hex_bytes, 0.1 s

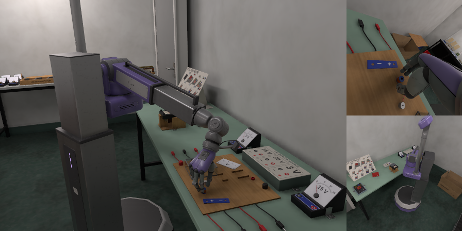R 95 572 899, 0 100 0, -67 0 -74, 31, tips 15 25 122, 23 70 123, 6 70 123, -9 32 79, -18 32 71. Base. Camera 606, -1 31 95, 100 4 0

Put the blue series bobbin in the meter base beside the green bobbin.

7FF800814800800800ABB800800800800800800800800800800800800800800800800800800
